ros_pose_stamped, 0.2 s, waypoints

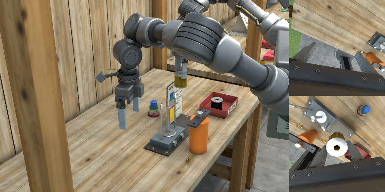R 504 -180 280, 0 0 -100, 59 -81 0, 55. L 549 333 331, 0 0 -100, 0 -100 0, 110. Base. Camera 165 1317 905, 29 -85 -43, -95 -31 -2
right_pose: {position: {x: 0.5040, y: -0.1798, z: 0.2804}, orientation: {x: 0.950, y: 0.312, z: -0.001, w: 0.000}}
right_gripper: {position: 0.0548}
left_pose: {position: {x: 0.5491, y: 0.3327, z: 0.3306}, orientation: {x: -1.000, y: 0.000, z: 0.000, w: 0.000}}
left_gripper: {position: 0.1100}
base: {forward: 0.0000, left: 0.0000, turn_left: 0.000}

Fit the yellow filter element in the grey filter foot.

right_pose: {position: {x: 0.5169, y: -0.1229, z: 0.3004}, orientation: {x: 0.948, y: 0.317, z: 0.000, w: -0.003}}
right_gripper: {position: 0.0488}
left_pose: {position: {x: 0.5480, y: 0.3332, z: 0.3306}, orientation: {x: -1.000, y: 0.000, z: 0.000, w: 0.000}}
base: {forward: 0.0001, left: 0.0000, turn_left: 0.000}
